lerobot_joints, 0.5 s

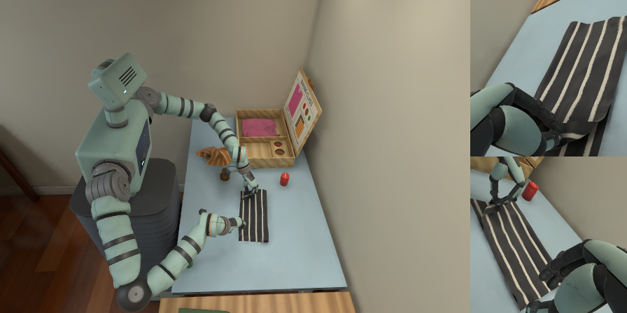R joints 25 62 -34 123 61 -62 53, 440 -198 92, 2 17 -99, 91 40 9, 26, tips 12 20 105, 18 58 105, 3 59 105. L joints 63 35 -69 89 68 -62 53, 513 22 40, -12 -2 -99, -81 58 9, 0, tips 12 -38 102, 18 -43 104, 4 -46 104. Torso joints 257. Base. Camera 411 -762 1042, 3 72 -70, 100 -3 2
{"right_j1.pos": 25.2, "right_j2.pos": 61.7, "right_j3.pos": -34.2, "right_j4.pos": 123.2, "right_j5.pos": 61.2, "right_j6.pos": -62.1, "right_j7.pos": 52.8, "right_grip.pos": 32, "right_thumb_x.pos": 12.1, "right_thumb_y.pos": 19.9, "right_thumb_z.pos": 104.5, "right_index_x.pos": 18.0, "right_index_y.pos": 58.4, "right_index_z.pos": 105.5, "right_middle_x.pos": 3.3, "right_middle_y.pos": 58.9, "right_middle_z.pos": 105.2, "left_j1.pos": 63.0, "left_j2.pos": 34.9, "left_j3.pos": -68.7, "left_j4.pos": 88.8, "left_j5.pos": 68.1, "left_j6.pos": -61.8, "left_j7.pos": 53.0, "left_grip.pos": 0, "left_thumb_x.pos": 12.2, "left_thumb_y.pos": -37.7, "left_thumb_z.pos": 102.0, "left_index_x.pos": 18.2, "left_index_y.pos": -42.7, "left_index_z.pos": 103.5, "left_middle_x.pos": 3.9, "left_middle_y.pos": -45.7, "left_middle_z.pos": 103.9, "t1.pos": 257.2, "forward.pos": 0.0, "left.pos": 0.0, "turn_left.pos": 0.0}

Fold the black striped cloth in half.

{"right_j1.pos": 25.3, "right_j2.pos": 61.6, "right_j3.pos": -34.2, "right_j4.pos": 123.2, "right_j5.pos": 61.2, "right_j6.pos": -62.1, "right_j7.pos": 52.8, "right_grip.pos": 32, "right_thumb_x.pos": 12.3, "right_thumb_y.pos": 20.3, "right_thumb_z.pos": 104.6, "right_index_x.pos": 18.0, "right_index_y.pos": 58.2, "right_index_z.pos": 105.4, "right_middle_x.pos": 3.3, "right_middle_y.pos": 59.0, "right_middle_z.pos": 105.1, "left_j1.pos": 62.0, "left_j2.pos": 36.7, "left_j3.pos": -68.6, "left_j4.pos": 89.6, "left_j5.pos": 69.3, "left_j6.pos": -57.4, "left_j7.pos": 44.7, "left_grip.pos": 0, "left_thumb_x.pos": 14.0, "left_thumb_y.pos": -45.5, "left_thumb_z.pos": 98.4, "left_index_x.pos": 17.4, "left_index_y.pos": -37.2, "left_index_z.pos": 101.3, "left_middle_x.pos": 3.4, "left_middle_y.pos": -43.3, "left_middle_z.pos": 102.4, "t1.pos": 257.2, "forward.pos": 0.0, "left.pos": -0.1, "turn_left.pos": 0.0}
